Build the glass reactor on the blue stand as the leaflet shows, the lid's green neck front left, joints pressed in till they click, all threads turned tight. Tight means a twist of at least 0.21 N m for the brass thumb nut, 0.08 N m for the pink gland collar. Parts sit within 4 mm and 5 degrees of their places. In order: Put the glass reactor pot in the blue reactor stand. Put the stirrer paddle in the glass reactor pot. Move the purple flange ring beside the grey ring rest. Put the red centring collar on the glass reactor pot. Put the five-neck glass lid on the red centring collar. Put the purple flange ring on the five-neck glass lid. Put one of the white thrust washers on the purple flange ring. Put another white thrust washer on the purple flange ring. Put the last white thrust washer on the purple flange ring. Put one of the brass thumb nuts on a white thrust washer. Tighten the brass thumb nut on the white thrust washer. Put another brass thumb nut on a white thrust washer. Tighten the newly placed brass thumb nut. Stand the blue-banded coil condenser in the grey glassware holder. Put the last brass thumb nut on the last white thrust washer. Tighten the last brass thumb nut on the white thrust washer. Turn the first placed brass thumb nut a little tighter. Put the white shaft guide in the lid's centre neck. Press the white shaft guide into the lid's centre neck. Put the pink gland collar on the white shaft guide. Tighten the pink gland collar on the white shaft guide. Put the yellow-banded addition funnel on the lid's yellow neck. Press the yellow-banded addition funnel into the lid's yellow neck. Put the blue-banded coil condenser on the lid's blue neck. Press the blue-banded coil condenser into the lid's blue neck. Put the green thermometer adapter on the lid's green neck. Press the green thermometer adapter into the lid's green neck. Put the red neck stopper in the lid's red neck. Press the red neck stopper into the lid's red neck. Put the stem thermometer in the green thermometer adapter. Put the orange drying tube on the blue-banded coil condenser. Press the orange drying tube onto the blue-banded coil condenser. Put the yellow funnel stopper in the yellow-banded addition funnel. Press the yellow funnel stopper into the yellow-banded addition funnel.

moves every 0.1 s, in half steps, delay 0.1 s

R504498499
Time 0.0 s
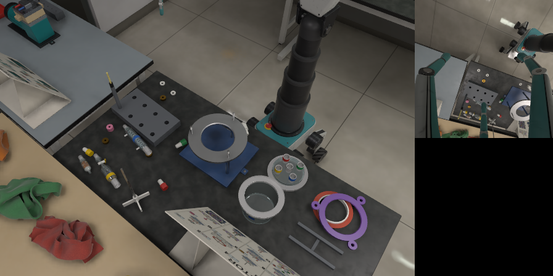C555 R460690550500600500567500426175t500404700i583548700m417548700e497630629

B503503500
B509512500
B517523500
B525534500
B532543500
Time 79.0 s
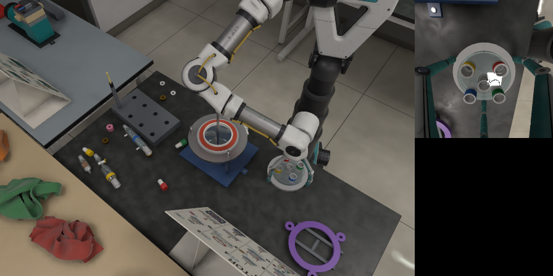C555 R570780402500600500593500537148t500420699i570540699m430540700e491682434

Rt500532502i457475501m540476502
hold
Rm540478501
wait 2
R502488501
R500478502
R500462502
R497448503
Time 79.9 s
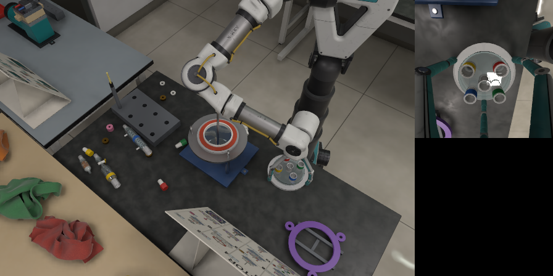C555 R570778402500600500593500537146t500422699i569541699m431540700e490682434

R489426505
R482410509e467452506
R478412510e465450509
R482426509i459475500m541478501
R487452507
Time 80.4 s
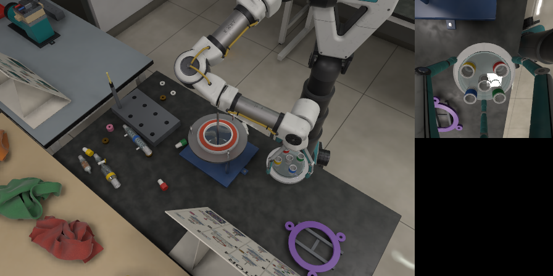C555 R566764403500600499593500537146t500422699i569541699m431541700e485674435

hold
hold
hold
hold
R499484502
R495470503
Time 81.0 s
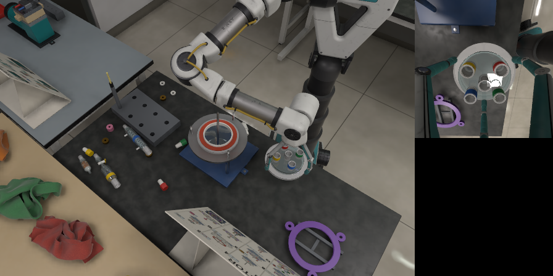C555 R565761403500600500593500537146t500422699i569541699m431541700e484672435

R487444505
R478420510
R468390514
R459366516500502502500e452428530
R453352520e449416535
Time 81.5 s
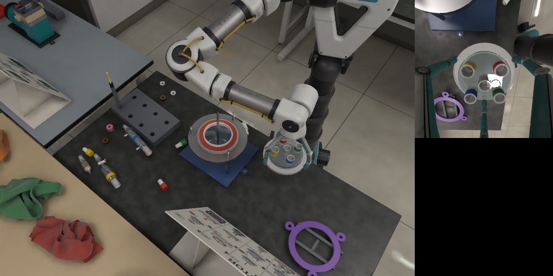C555 R561748404500600499593500537146t500422699i569541699m431541700e478664438

R448346521e449412543
R442352525e450416556
R438364526e449424568
R436390526e455434575
R436420524
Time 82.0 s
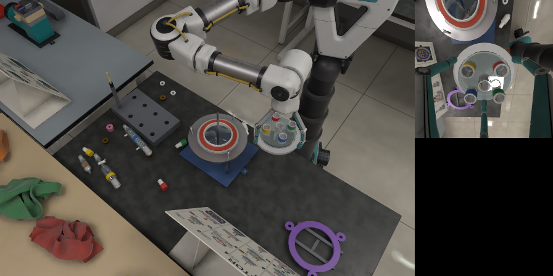C555 R549720408500600499593500536146t500422699i569541699m431541700e469648448

R427448528
R414468534502502500500
R393476541
R378478547500502500500t501530502m541479501
R370478549500502502500
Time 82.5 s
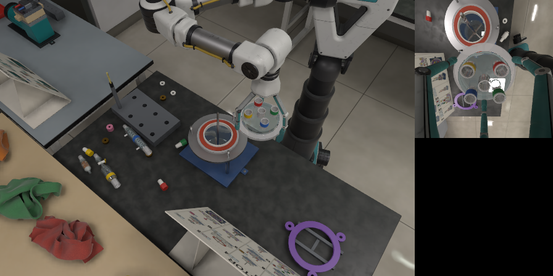C555 R532711414500600500593500536146t500422699i569541699m431541700e461642472

R370478549t501530502i458476500
R383480543500502502500
R400484537500502502500
R427492528
R453500518
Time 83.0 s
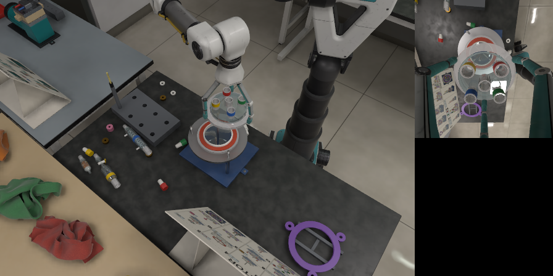C555 R508708423500600500594500535146t500422699i570541699m431541700e461637499

R476510510
R491516504
R500514502
hold
R504500501
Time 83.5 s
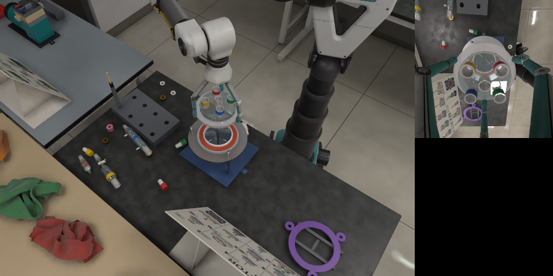C555 R503711425500600500594500534146t500422699i570541699m431541700e461637502

hold
hold
hold
Rt501530502i458477501
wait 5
R505494503t501529502m542478501
hold
hold
R504496501t501529502
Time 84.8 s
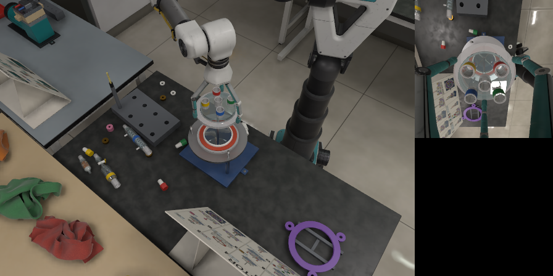C555 R503711425499600500594500534146t500422699i569541699m431541700e461637502

Rt501529502m542479501
Rt501529502
R502498501t501529502
R502506500500502498500t501529502
R500522500t501529502
R502546500t501529502
R502568501t501529502
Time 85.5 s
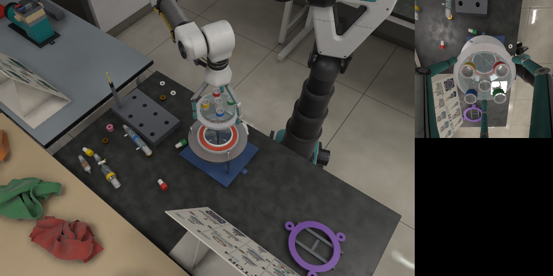C555 R503714424500600500594500533146t500422699i569541699m431542700e461637502

R502584501t501529502
R502592501t501529502
R502596501t502529502
R504596501t502529502
R505586503t502529502
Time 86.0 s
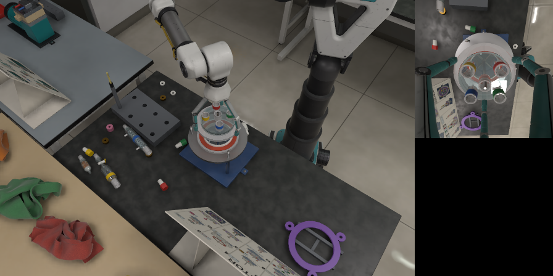C555 R503733424501600500594499534146t500422699i569541699m432542700e461641500

R505572503t502529502
R502552501t502529502
R502538501t502529502
R502524501t502529502
R504518501t502529502
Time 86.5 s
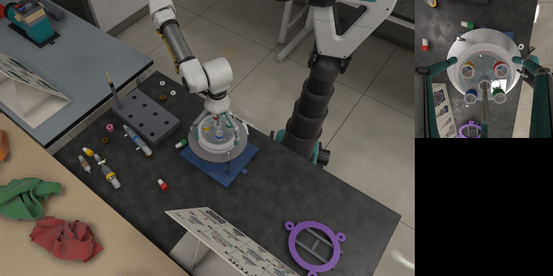C555 R503744424501600500594499533146t500422699i569541699m432542700e461644497

Rt502529502i458478500
Rt502529502
R502498501t502529502
Rt502529502i458477501
Rt502529502
Rt502529502
R502498501t501522502i468483502m531484502
Rt501507501i489494502m510495502
Rt500499500i501500500m499500500
Rt500499500i501501500m499501500
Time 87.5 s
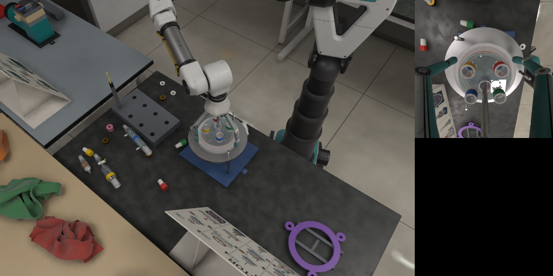C555 R503746424500600500594500534152t500420699i572543699m429544699e461644497

Rt500498500i501501500m499501500
Rt500498500i501501500m499501500
Rt500493500i504502500m496502500
Rt500490500i508503500m492503500
Ri505502500m493502500
Rm497500500
hold
Rm501499500
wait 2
R504488501t500495500i504502500m496502500
R504474501t500494500i505502500m494503500
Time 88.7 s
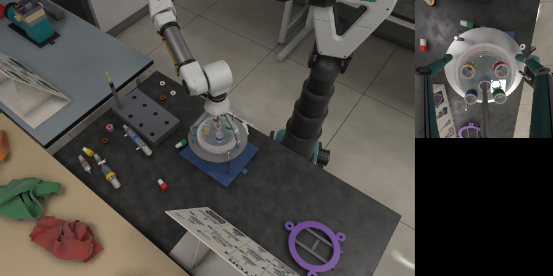C555 R503746424500600500594500534168t500409699i578546699m422545699e461644497

R502452501
R502436501
R505432497
R512438491
R529446468e495494470
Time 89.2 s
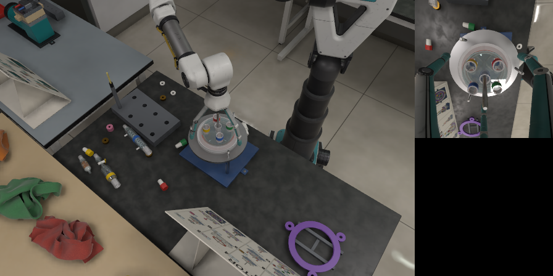C555 R504737424500600500594500534175t500404699i583548699m416549699e461642499

R548454445
R570458417
R588462398500498500500
R601466384e514526338
R608470377
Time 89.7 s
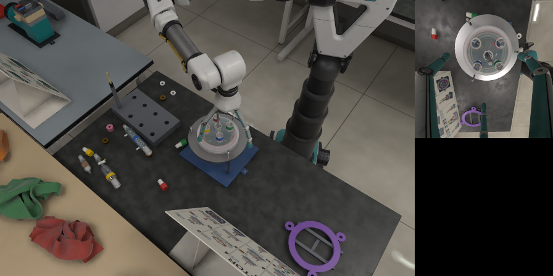C555 R514728411501600500594499534175t500404699i583548699m416549699e461646477

R611476374
R611482374500498500500
R613488373
R611494374498498500500
R610496376498498500500
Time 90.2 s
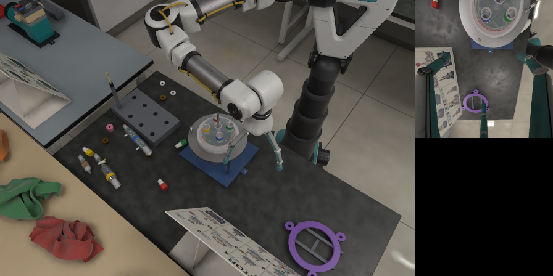C555 R535725386501600501594499535175t500404699i583548699m416549699e472650442

R606500379
R603512382498498500500
R602532386
R596556390498498500500e600526405
R593578395
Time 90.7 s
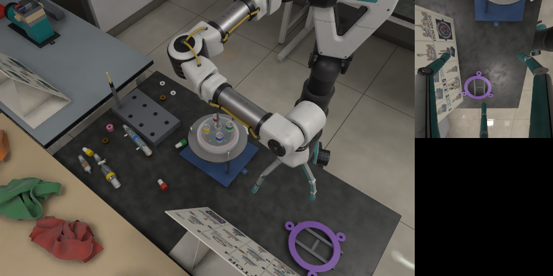C555 R555727361500600501593499536175t500404699i583548699m416549699e491654418

R589594400
R584606405496498501500
R579612411
R575614413
R566604424
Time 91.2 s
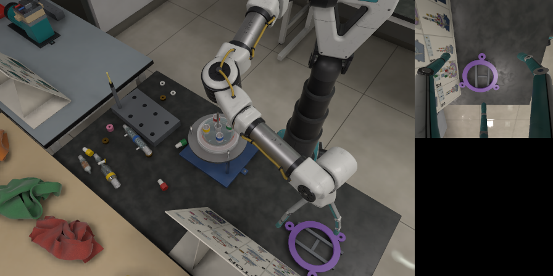C555 R572747342500600501593499537175t500404699i583548699m416549699e514663404

R555592437
R539572457
R524558473
R514546488
R505536497
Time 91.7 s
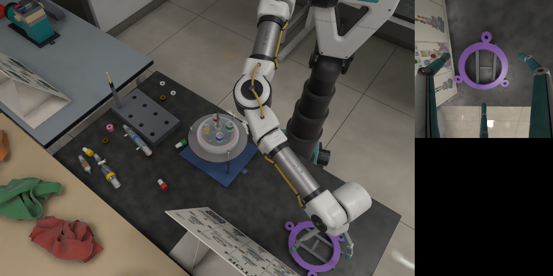C555 R581763331500600500593500537175t500404699i583548699m416549699e529670400

R504524499
hold
hold
hold
hold
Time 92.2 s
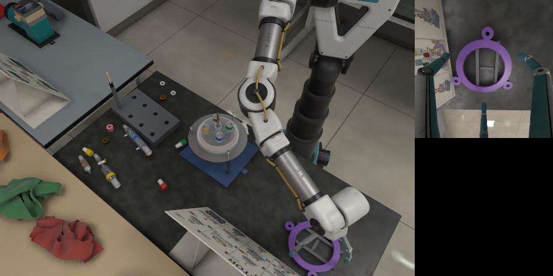C555 R581767331500600500593500537175t500404699i583548699m416549699e530671401

hold
R500498502
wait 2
R502498501
R502500501
R500510502500498500500
R500522502502498501500
R500538502
R500546502
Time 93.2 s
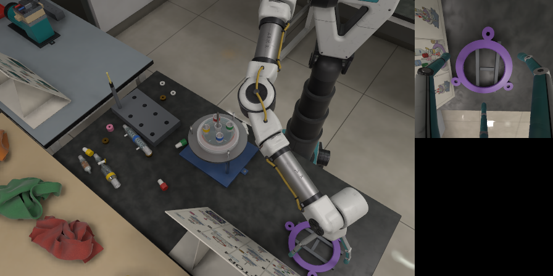C555 R581770331500600500593500538175t500404699i583548699m416549699e532673401

R501546504
R501538504
R500522502
hold
hold
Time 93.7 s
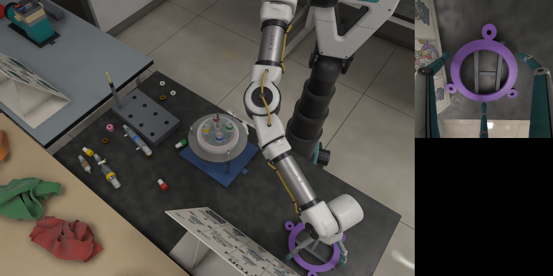C555 R581777331500600501593500538175t500404699i583548699m416549699e535676401

hold
hold
Rt500504500i496498500m503498500
R502498501t500506500i494497500m505497500
Rt500506500i494497500
Rt500506500i495497500m504498500
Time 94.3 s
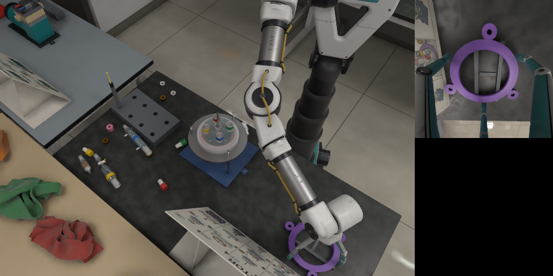C555 R581778331500600501593500538168t500410699i578545699m421546700e535676401

Rt500506500i494497500m504498500
Rt500506500i499499501m504498500
Rt500502501i496498502m501499501
Rt500510503i486491504m511493504
Rt500518504i474485505m522487505
Rt500524503i468481504m529483504
Rm529484504
hold
Rt500522504i470481504
hold
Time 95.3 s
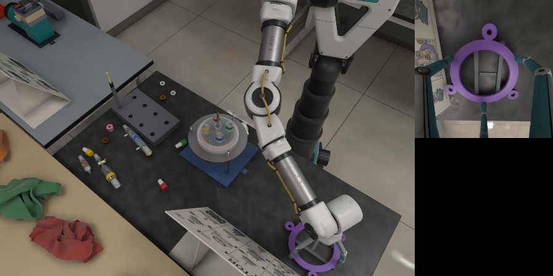C555 R581778331500600501593500538160t500414699i575544699m425544700e535676401

hold
R502486501
R502472501
R500452502
R498438507500498500500
R488422517500496500500
R478414528500494500500
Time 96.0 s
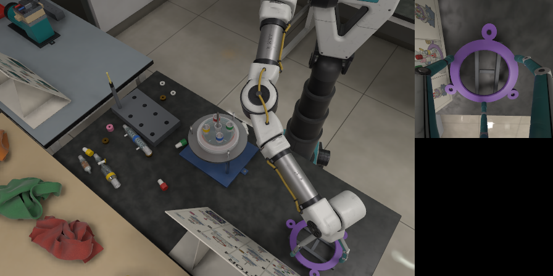C555 R580769332500600500592500539160t500414699i575544699m425544700e530672401

R475418533500494500500
R477432530
R487456522
hold
hold
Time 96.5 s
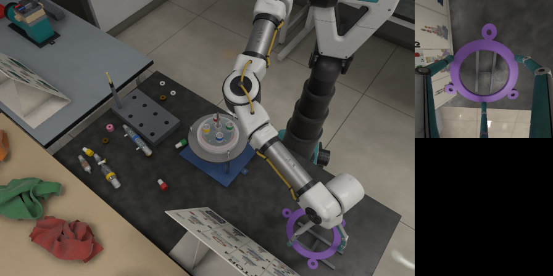C555 R576758336500600500591500541160t500414699i575544699m425544700e520667403

hold
hold
R498486507500498500500
R491474515500496500500
R480448528500494500500
R467422543500492500500
